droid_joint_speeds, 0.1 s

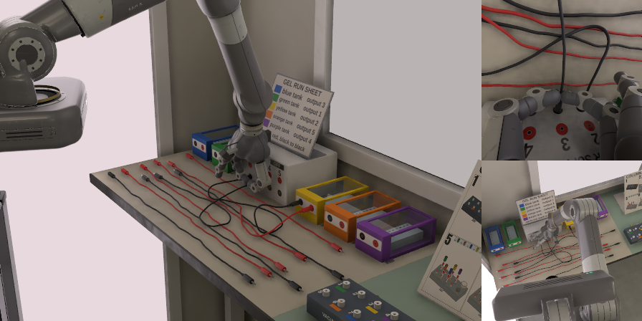R joints -13 63 14 94 -4 23 -108, 561 296 812, -1 24 -97, -50 84 21, 0, tips 0 -14 158, 30 95 177, 0 8 160, -30 95 177. Torso joints 889. Base. Camera 293 -1493 1590, 13 92 -36, 99 -14 -1

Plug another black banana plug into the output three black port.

[0.02, -0.03, 0.01, 0.09, 0.01, -0.07, 0.01, 1.00, 0.000, 0.000, 0.000, 0.000, 0.000, 0.000, 0.000, 0.000, 0.000, 0.000, 0.000, 0.000, 0.000, 0.000, 0.000, 0.00]
